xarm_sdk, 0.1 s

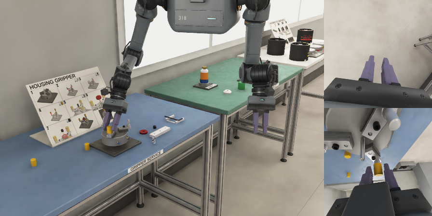R 439 -285 114, 56 -5 -82, 8 100 0, 31. L 427 331 189, 42 9 -90, 22 -98 0, 22. Base. Camera 1638 402 727, -87 -33 -36, -35 94 -1
right.set_servo_cartesian([439.2, -285.4, 114.3, -180.0, 34.5, 175.4])
right.set_gripper_position(277)
left.set_servo_cartesian([426.9, 331.0, 188.5, -179.9, -25.5, 12.5])
left.set_gripper_position(194)
base.move(0.0, 0.0, 0.0)

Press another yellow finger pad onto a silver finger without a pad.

right.set_servo_cartesian([439.1, -285.4, 116.3, -179.9, 34.6, 175.4])
left.set_servo_cartesian([427.0, 330.9, 188.5, -179.9, -25.4, 12.5])
base.move(0.1, 0.0, 0.0)
